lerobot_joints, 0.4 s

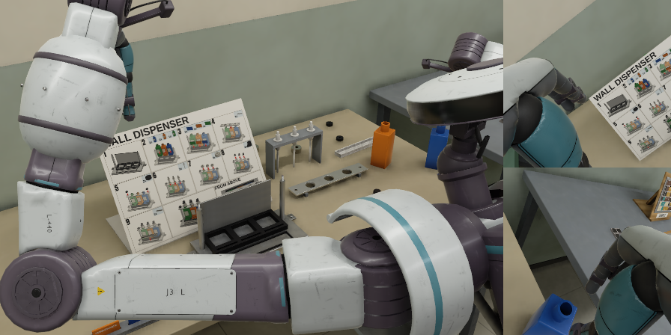R joints 124 79 -79 118 57 -96 82, 669 -501 982, 0 -1 -100, 67 -75 1, 27, tips 22 25 153, 22 91 154, 9 55 93. L joints 114 67 -24 109 80 -115 30, 597 450 1261, 0 0 -100, -100 0 0, 119, tips 21 14 152, 30 -130 154, 6 -130 154. Torso joints 317. Base. Camera -361 625 1671, 77 -36 -52, -44 -90 -2
{"right_j1.pos": 123.8, "right_j2.pos": 79.2, "right_j3.pos": -78.6, "right_j4.pos": 118.1, "right_j5.pos": 57.5, "right_j6.pos": -96.4, "right_j7.pos": 82.0, "right_grip.pos": 23, "right_thumb_x.pos": 21.6, "right_thumb_y.pos": 25.1, "right_thumb_z.pos": 152.8, "right_index_x.pos": 21.9, "right_index_y.pos": 90.6, "right_index_z.pos": 154.3, "right_middle_x.pos": 8.7, "right_middle_y.pos": 54.7, "right_middle_z.pos": 92.9, "left_j1.pos": 114.1, "left_j2.pos": 66.5, "left_j3.pos": -23.8, "left_j4.pos": 109.4, "left_j5.pos": 79.9, "left_j6.pos": -115.0, "left_j7.pos": 30.4, "left_grip.pos": 100, "left_thumb_x.pos": 21.4, "left_thumb_y.pos": 13.5, "left_thumb_z.pos": 151.9, "left_index_x.pos": 29.9, "left_index_y.pos": -129.6, "left_index_z.pos": 153.6, "left_middle_x.pos": 5.8, "left_middle_y.pos": -130.1, "left_middle_z.pos": 154.5, "t1.pos": 316.6, "forward.pos": 0.0, "left.pos": 0.0, "turn_left.pos": 0.0}

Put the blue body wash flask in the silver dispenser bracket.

{"right_j1.pos": 121.9, "right_j2.pos": 78.5, "right_j3.pos": -80.0, "right_j4.pos": 118.0, "right_j5.pos": 55.7, "right_j6.pos": -94.6, "right_j7.pos": 83.8, "right_grip.pos": 23, "right_thumb_x.pos": 21.6, "right_thumb_y.pos": 25.3, "right_thumb_z.pos": 152.8, "right_index_x.pos": 21.6, "right_index_y.pos": 90.6, "right_index_z.pos": 154.3, "right_middle_x.pos": 8.7, "right_middle_y.pos": 54.7, "right_middle_z.pos": 92.9, "left_j1.pos": 113.4, "left_j2.pos": 66.8, "left_j3.pos": -23.7, "left_j4.pos": 109.7, "left_j5.pos": 80.0, "left_j6.pos": -114.6, "left_j7.pos": 30.5, "left_grip.pos": 100, "left_thumb_x.pos": 21.4, "left_thumb_y.pos": 13.5, "left_thumb_z.pos": 151.9, "left_index_x.pos": 29.9, "left_index_y.pos": -129.6, "left_index_z.pos": 153.6, "left_middle_x.pos": 5.8, "left_middle_y.pos": -130.1, "left_middle_z.pos": 154.5, "t1.pos": 320.2, "forward.pos": -0.2, "left.pos": -0.2, "turn_left.pos": 0.0}
